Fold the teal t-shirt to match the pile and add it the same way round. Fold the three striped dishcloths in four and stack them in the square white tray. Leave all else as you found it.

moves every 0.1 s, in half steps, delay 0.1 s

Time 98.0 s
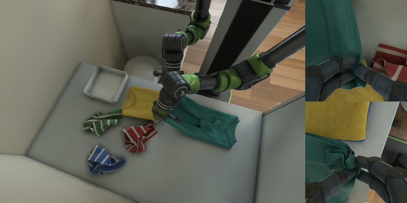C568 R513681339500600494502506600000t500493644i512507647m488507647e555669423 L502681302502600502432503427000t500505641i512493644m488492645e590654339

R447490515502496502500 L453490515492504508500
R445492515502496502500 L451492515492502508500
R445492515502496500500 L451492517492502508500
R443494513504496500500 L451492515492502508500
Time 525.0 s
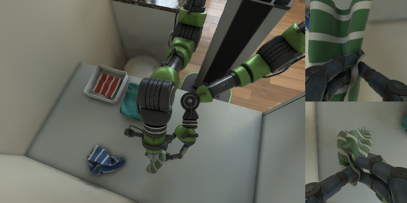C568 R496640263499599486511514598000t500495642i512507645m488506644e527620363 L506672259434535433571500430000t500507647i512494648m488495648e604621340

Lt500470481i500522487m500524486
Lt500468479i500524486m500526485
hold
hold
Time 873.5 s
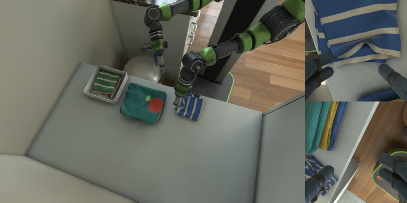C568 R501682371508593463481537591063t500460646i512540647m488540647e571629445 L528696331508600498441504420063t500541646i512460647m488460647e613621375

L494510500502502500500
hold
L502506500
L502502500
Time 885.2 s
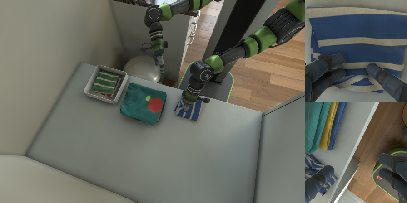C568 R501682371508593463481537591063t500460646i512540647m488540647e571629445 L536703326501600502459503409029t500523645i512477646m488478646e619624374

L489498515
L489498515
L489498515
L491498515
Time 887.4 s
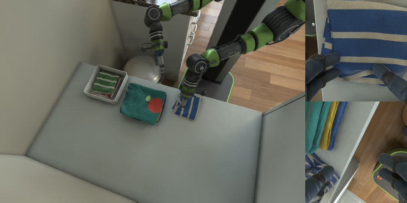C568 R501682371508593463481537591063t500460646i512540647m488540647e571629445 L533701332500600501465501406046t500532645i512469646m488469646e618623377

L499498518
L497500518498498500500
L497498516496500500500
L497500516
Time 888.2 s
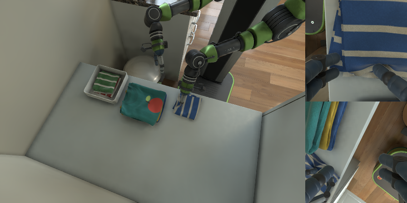C568 R501682371508593463481537591063t500460646i512540647m488540647e571629445 L532701337499600498465498406046t500532645i512469646m488469646e619624379

L502514506498500500500
L500514504
L500512502
L502508500
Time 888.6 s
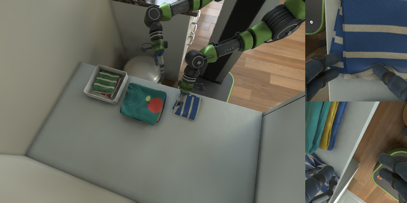C568 R501682371508593463481537591063t500460646i512540647m488540647e571629445 L532702337499600497465497406046t500532645i512469646m488469646e618624379

L502504500
hold
hold
hold
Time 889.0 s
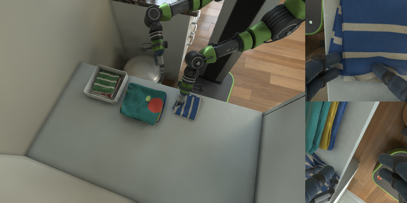C568 R501682371508593463481537591063t500460646i512540647m488540647e571629445 L532704337499600497465497406046t500532645i512469646m488469646e618624379

L502500500t500497500i500503500m500502500
L502500498t500487497i500510498m500509499
L502500496t500477493i500518495m500517496
L500498494t500471488i500524492m500524493
L500498494t500479492i500518495
L500498494t500492499i500509499m500509499
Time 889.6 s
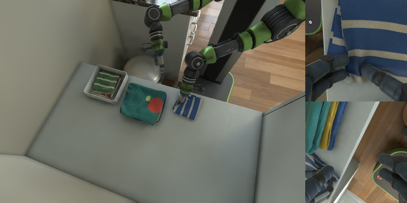C568 R501682371508593463481537591063t500460646i512540647m488540647e571629445 L532704337499600497465497406009t500511639i512486642m488484643e618623379

L500498496t500503505i500500503m500500503
L500498496t500505505i500499503m500499503
L500498494498500502500t500508504i500496502m500497502
Lt500511504i500491502m500492502
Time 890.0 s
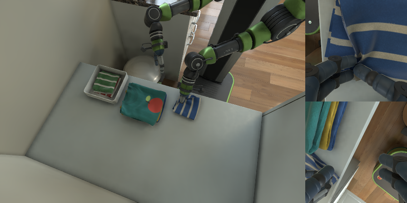C568 R501682371508593463481537591063t500460646i512540647m488540647e571629445 L531704336499600497465497406000t500506640i512492643m488490643e617623378

Lt500513504i500489503m500490503
L502500498t500510503i500491502
Lm500495501
hold
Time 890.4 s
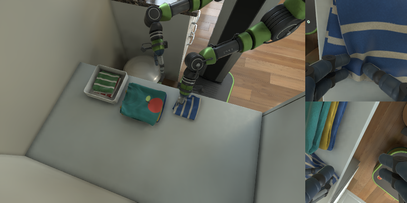C568 R501682371508593463481537591063t500460646i512540647m488540647e571629445 L531704335498600496465496406021t500520645i512482646m488482646e617623378

Lm500497500
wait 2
L502498500t500494498i500504499m500504499
L500498498t500487495i500510497m500510497
L500498496t500478490i500517494m500517494
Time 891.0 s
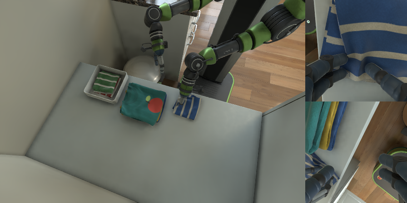C568 R501682371508593463481537591063t500460646i512540647m488540647e571629445 L531704335498600496465496406023t500521645i512480646m488480646e617623378

L500498494t500476488i500520492m500520492
L500498494t500482491i500516494m500516494
L500500496498500500500t500487494i500513495m500513495
L500500496t500486494i500513495m500514495
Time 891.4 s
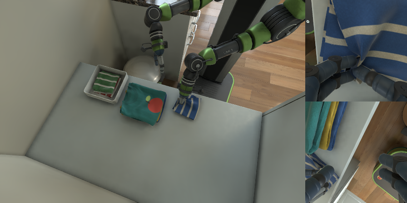C568 R501682371508593463481537591063t500460646i512540647m488540647e571629445 L531704334498600496465496406000t500504638i512493642m488492642e616623378

L500500494t500485492i500514494m500514494
L500498494t500484492m500515494
L500498492t500484491i500515493m500516493
hold
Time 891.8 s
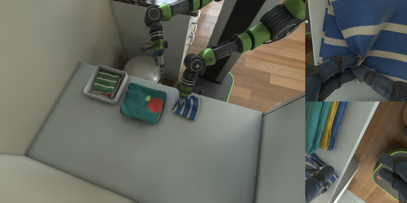C568 R501682371508593463481537591063t500460646i512540647m488540647e571629445 L530704333498600496465495406000t500504640i512493643m488493643e616622377

Li500516493
Lt500483491
hold
Lt500483490i500516492m500516492
Lt500482490i500517492m500517492
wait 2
L504498502m500518491
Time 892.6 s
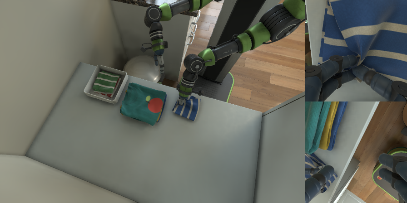C568 R501682371508593463481537591063t500460646i512540647m488540647e571629445 L530704332498600496465495406000t500504641i512493644m488493644e615622377

L504494502502502500500t500482489i500518491
L504490504504502500500
L504486506506504498500
L506486506508504498500
L506486506510504495500
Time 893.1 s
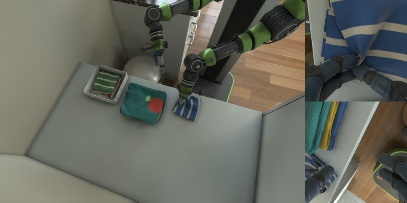C568 R501682371508593463481537591063t500460646i512540647m488540647e571629445 L530703333499600497464497407000t500504641i512493644m488493644e616623377

L506486506510504495500
L506486506510504495500
L506486506508504498500
L506488506508504498500
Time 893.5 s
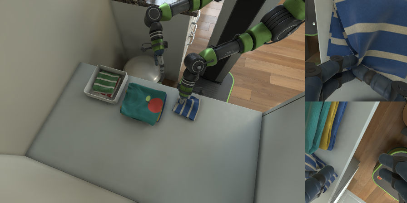C568 R501682371508593463481537591063t500460646i512540647m488540647e571629445 L531701334501600502462502407000t500504641i512493644m488493644e616623376

L508488504508504498500
L508490504510504495500
L506492504508504498500
L504492504506504498500
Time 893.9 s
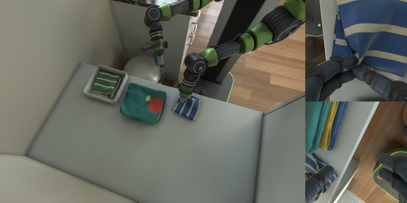C568 R501682371508593463481537591063t500460646i512540647m488540647e571629445 L532699334503600506461507408000t500504641i512493644m488493644e616623376

hold
L504496502
hold
hold
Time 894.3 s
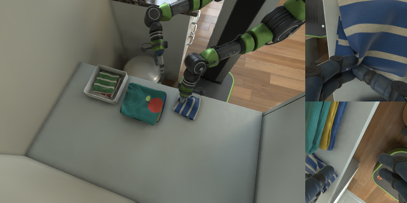C568 R501682371508593463481537591063t500460646i512540647m488540647e571629445 L532698335504600509459510409000t500504641i512493644m488493644e616623376

hold
L502504502504500498500
L502508502506502498500
L502512502508502498500
L500514502508504498500
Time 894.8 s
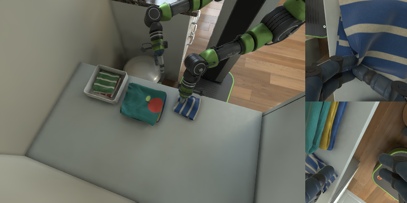C568 R501682371508593463481537591063t500460646i512540647m488540647e571629445 L532699335505599511459512410000t500504641i512493644m488493644e616622375

L502516502510504495500
L500516502510504495500
L502516502510504495500
L502512504
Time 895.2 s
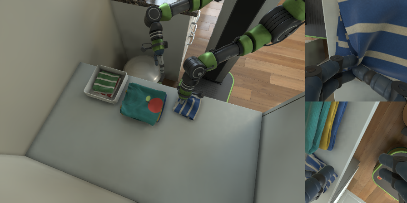C568 R501682371508593463481537591063t500460646i512540647m488540647e571629445 L532702335507599516457517411000t500504641i512493644m488493644e613621373

L504506506506502498500
L507500510
L509496512t500488494i500512495m500512495
L509494514t500502501i500500499m500500499
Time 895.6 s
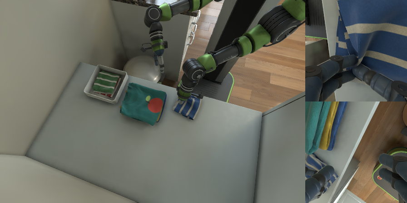C568 R501682371508593463481537591063t500460646i512540647m488540647e571629445 L532703336509598518457520412000t500504641i512493644m488493644e612620372

L509496514t500513504i500491502m500491502
L507496512t500513505i500491502m500491502
L507498510t500515504i500488502m500488502
L504496508t500507501i500494501m500494501
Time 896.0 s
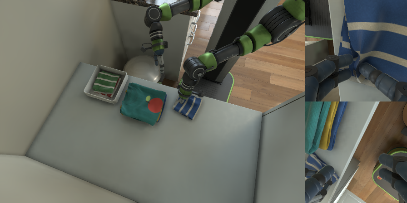C568 R501682371508593463481537591063t500460646i512540647m488540647e571629445 L533702338509598519457521412013t500515645i512486646m488486646e613621374

L506498508t500506500i500494500m500494500
L506498508
L506498508t500505500i500495500m500495500
L506496508
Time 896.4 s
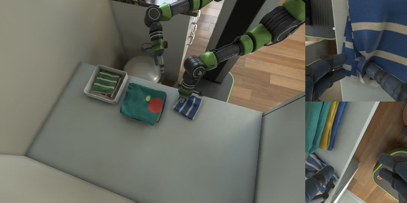C568 R501682371508593463481537591063t500460646i512540647m488540647e571629445 L534702339509598519457521412027t500522646i512479646m488479646e614621374

hold
hold
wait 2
L500496502
L500494504
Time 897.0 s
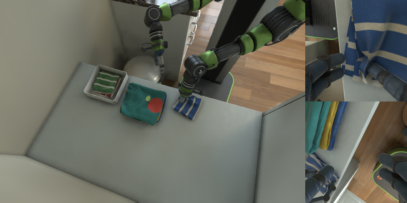C568 R501682371508593463481537591063t500460646i512540647m488540647e571629445 L534702340509598519457521412033t500526646i512476647m488476647e615622375

L498494506500498500500
L496494508500496500500
L497496510500494500500
L495498512500492500500
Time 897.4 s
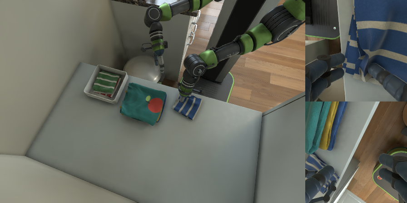C568 R501682371508593463481537591063t500460646i512540647m488540647e571629445 L534701340509598519458521412033t500526646i512476647m488476647e615622375

L495500512500490500500
L495500514500490500500
L497500514
L497500518
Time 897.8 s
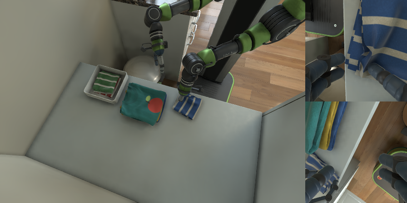C568 R501682371508593463481537591063t500460646i512540647m488540647e571629445 L533701342508598519462521410033t500526646i512476647m488476647e614621375

L495502518
L495502520
L495500520
L495500520
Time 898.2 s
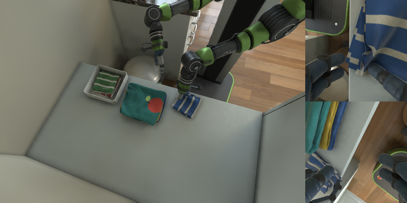C568 R501682371508593463481537591063t500460646i512540647m488540647e571629445 L532702345508598519463521409033t500526646i512476647m488476647e613621376

L497498518
L499498514
L500498508
hold
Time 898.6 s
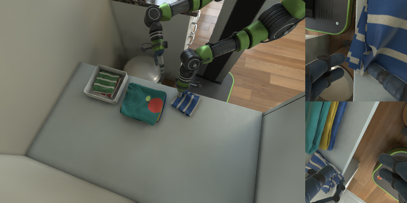C568 R501682371508593463481537591063t500460646i512540647m488540647e571629445 L531702348508598519463521409033t500526646i512476647m488476647e613621377

hold
L502496500
L502490498
L504484494
L503480490498500502500
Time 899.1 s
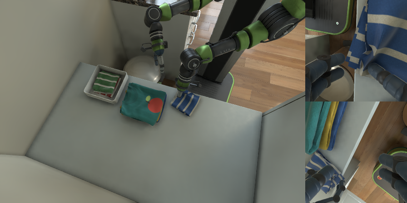C568 R501682371508593463481537591063t500460646i512540647m488540647e571629445 L531701348508598519463521410033t500526646i512476647m488476647e613621377

L503482484496500502500
L501488482494500502500
L499492476492500504500
L496494474492500504500
